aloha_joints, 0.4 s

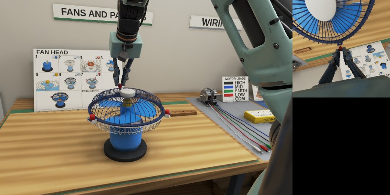R joints -62 31 -46 96 27 37 -4, 588 259 220, 43 9 -90, -20 98 0, 12. Torso joints 329. Base. Camera -163 246 447, 93 -11 -36, -9 -99 7
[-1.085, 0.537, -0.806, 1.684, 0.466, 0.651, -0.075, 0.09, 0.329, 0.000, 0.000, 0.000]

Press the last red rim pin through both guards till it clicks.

[-1.067, 0.555, -0.781, 1.696, 0.484, 0.619, -0.087, 0.00, 0.329, 0.000, 0.000, 0.000]
